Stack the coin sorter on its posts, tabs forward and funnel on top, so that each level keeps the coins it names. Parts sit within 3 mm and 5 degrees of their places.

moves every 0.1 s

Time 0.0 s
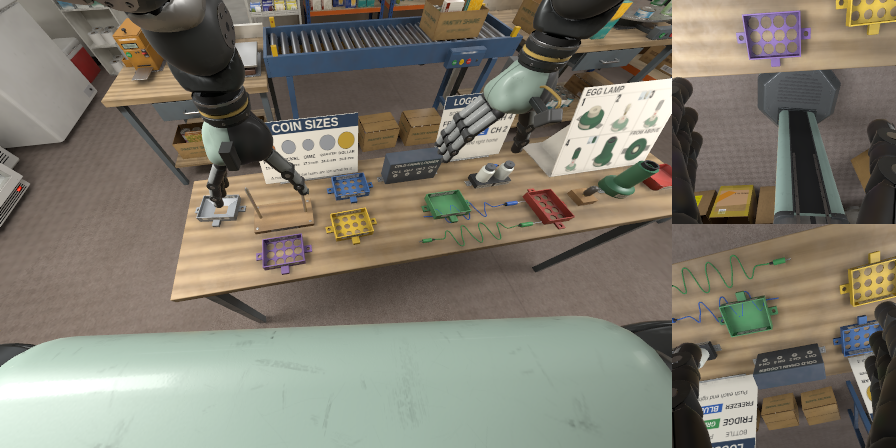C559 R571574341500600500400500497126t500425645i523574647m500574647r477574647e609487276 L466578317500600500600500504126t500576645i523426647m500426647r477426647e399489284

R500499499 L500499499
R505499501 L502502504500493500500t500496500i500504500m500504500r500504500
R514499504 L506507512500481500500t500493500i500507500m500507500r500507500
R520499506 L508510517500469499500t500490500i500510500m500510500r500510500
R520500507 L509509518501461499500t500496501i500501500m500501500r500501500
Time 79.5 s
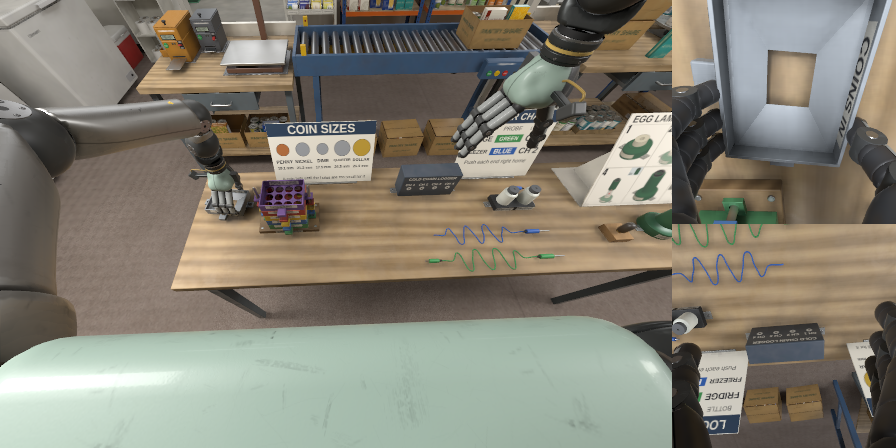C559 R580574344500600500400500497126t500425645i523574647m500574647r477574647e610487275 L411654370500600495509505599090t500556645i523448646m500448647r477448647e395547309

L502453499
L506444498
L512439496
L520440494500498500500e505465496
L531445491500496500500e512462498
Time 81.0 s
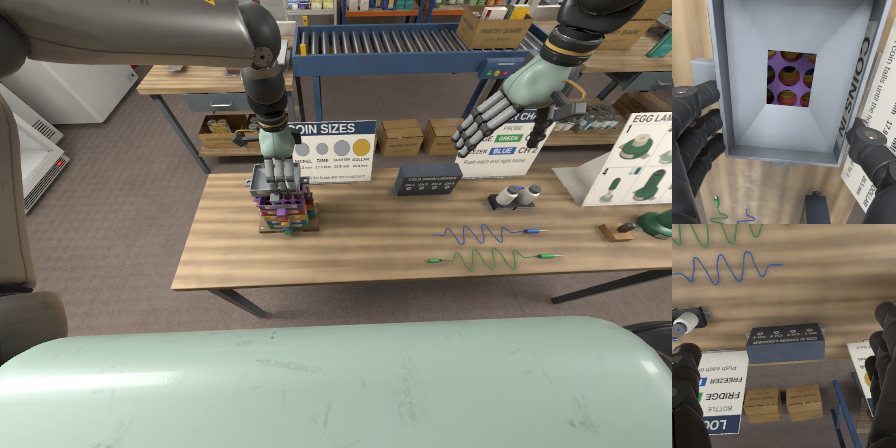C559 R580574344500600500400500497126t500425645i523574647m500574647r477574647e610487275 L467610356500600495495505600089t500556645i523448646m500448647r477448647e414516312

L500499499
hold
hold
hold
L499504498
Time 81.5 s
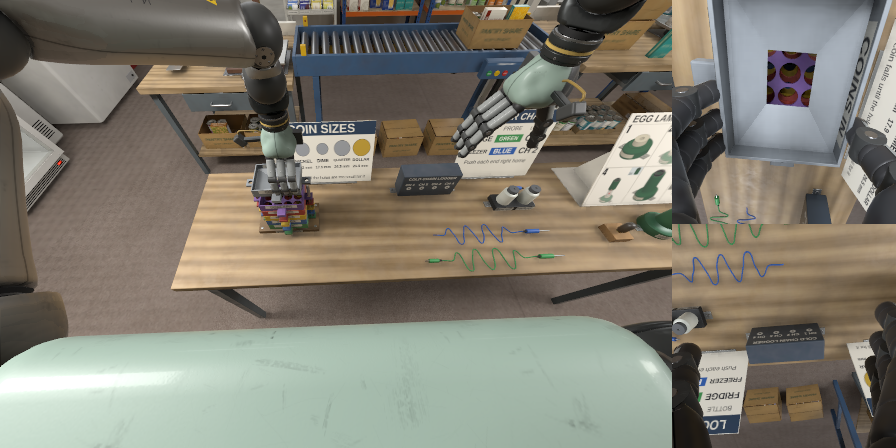C559 R580574344500600500400500497126t500425645i523574647m500574647r477574647e610487275 L467610356500600495495505600089t500556645i523448646m500448647r477448647e414516312

L499509498500500501500
L499511499
L500512499
L499514499
L499514499
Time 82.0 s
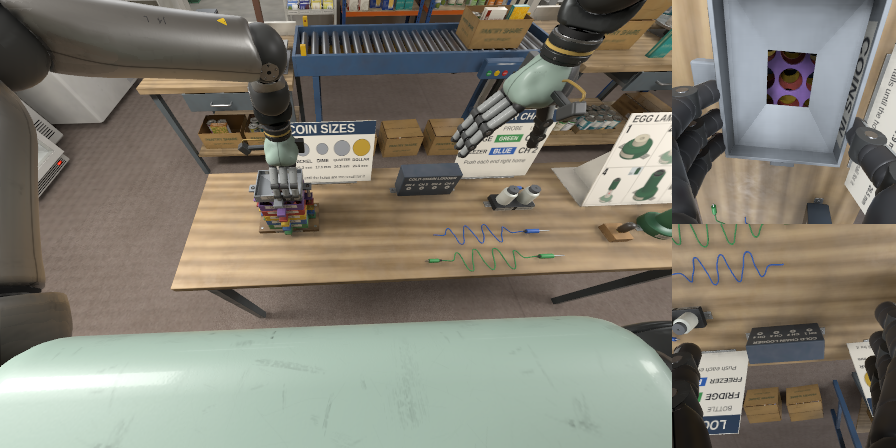C559 R580574344500600500400500497126t500425645i523574647m500574647r477574647e610487275 L467616356500600495495505600089t500556645i523448646m500448647r477448647e415519313

L499512498
L499508498
hold
hold
hold
Lt500481500i500511500m500511500r500511500
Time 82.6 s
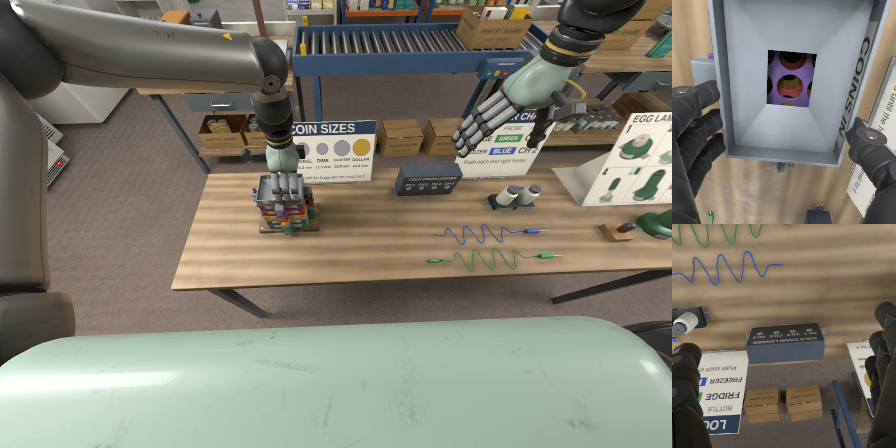C559 R580574344500600500400500497126t500425645i523574647m500574647r477574647e610487275 L467620356500600495495505600090t500556645i523448646m500448647r477448647e414522314

Lt500499500i500500501m500500501r500500501
L500498499t500501500i500499500m500499500r500499500
hold
Lt500500501i500499500m500499500r500499500
Lt500501500i500499500
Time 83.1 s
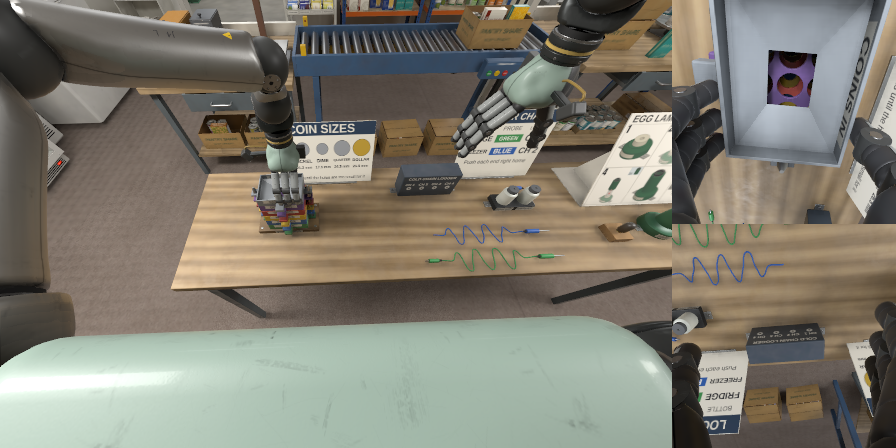C559 R580574344500600500400500497126t500425645i523574647m500574647r477574647e610487275 L467620356500600495495505600095t500559645i523446647m500446647r477446647e415522314

L499498499t500504500i500495500m500495500r500495500
L499496499t500507500i500493500m500492500r500493500
L499488499t500508500i500490500m500490500r500490500
L496479498t500509500i500490500m500489500r500489500
L484471492t500506500e488480488
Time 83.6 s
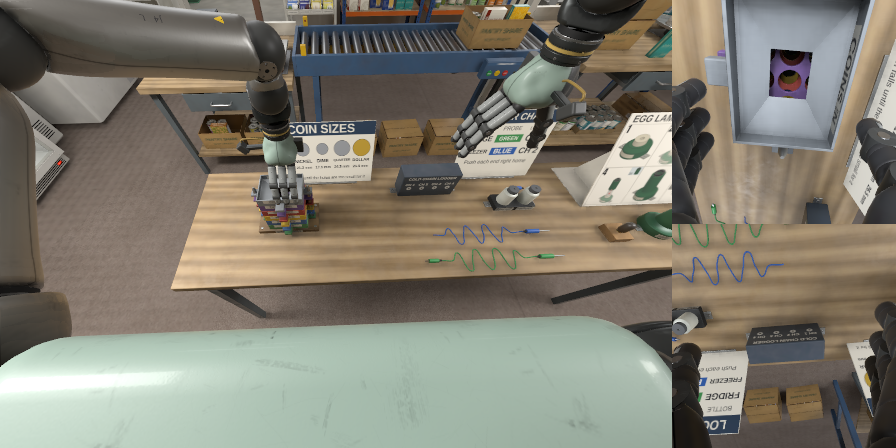C559 R580574344500600500400500497126t500425645i523574647m500574647r477574647e610487275 L466614355500600495495505600117t500568645i523434647m500433647r477434647e414519313

L469467486m500497500r500497500e478471479
L456468482t500501500e468473473
L448470479
L449475479499500500500
L453478481e470487470
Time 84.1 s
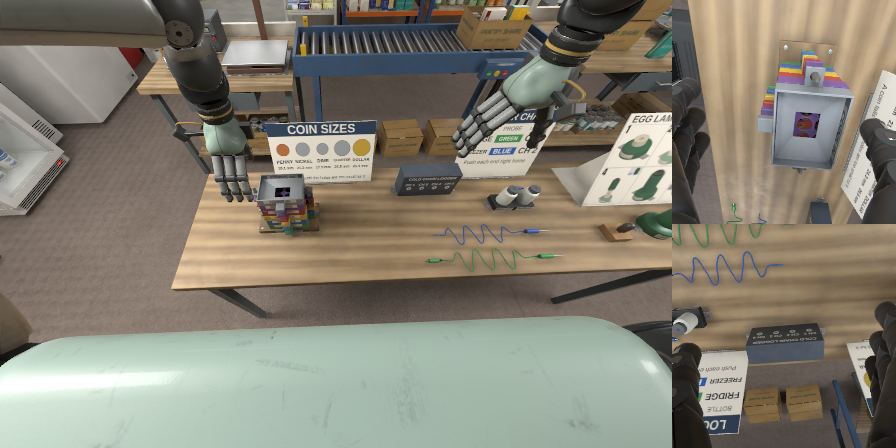C559 R580574344500600500400500497126t500425645i523574647m500574647r477574647e610487275 L442598346500600495495505600120t500570645i523432647m500432647r477432647e395507298

L465483485e482484474
L476487489e490489482
L488493494
L497498498
hold
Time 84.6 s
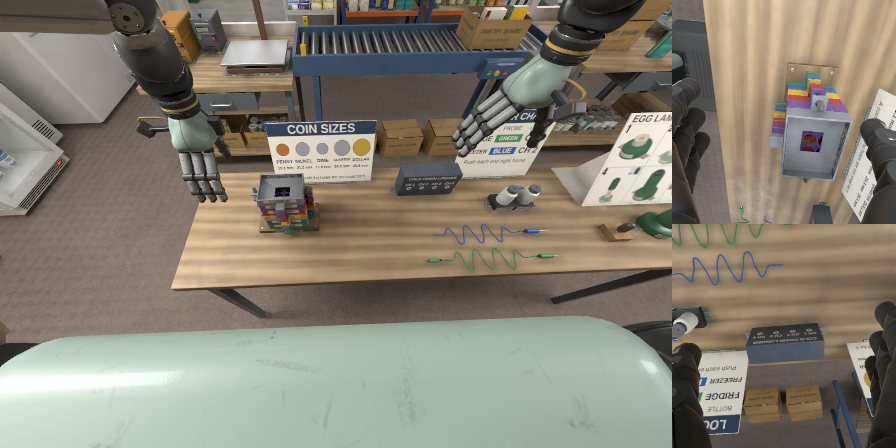C559 R580574344500600500400500497126t500425645i523574647m500574647r477574647e610487275 L433593342500600495495505600120t500570645i523432647m500432647r477432647e388502289

hold
hold
hold
hold
hold
hold
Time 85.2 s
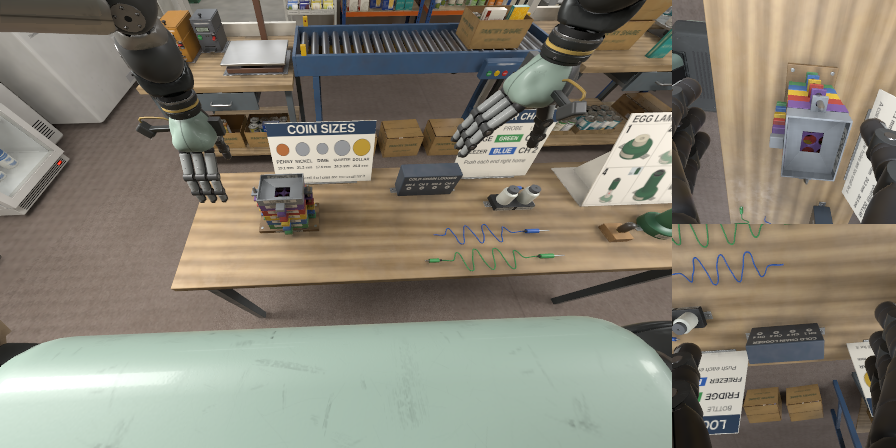C559 R580574344500600500400500497126t500425645i523574647m500574647r477574647e610487275 L433593342500600495495505600120t500570645i523432647m500432647r477432647e389502289

hold
hold
hold
hold
hold
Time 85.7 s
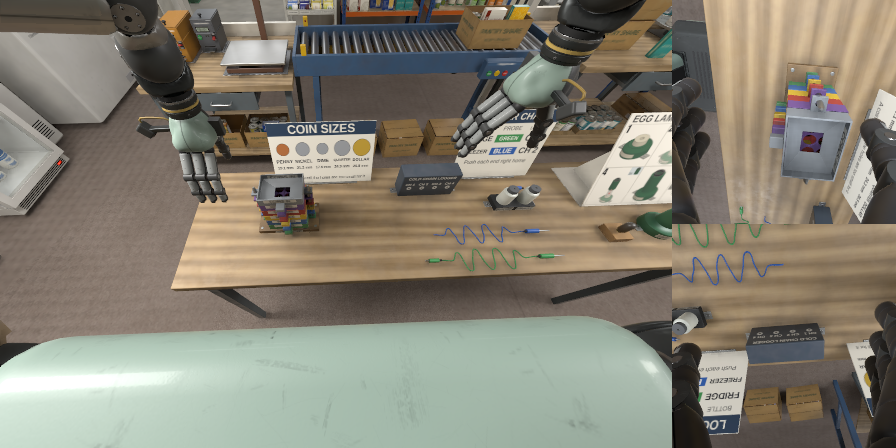C559 R580574344500600500400500497126t500425645i523574647m500574647r477574647e610487275 L433593342500600495495505600120t500570645i523432647m500432647r477432647e389502289

done
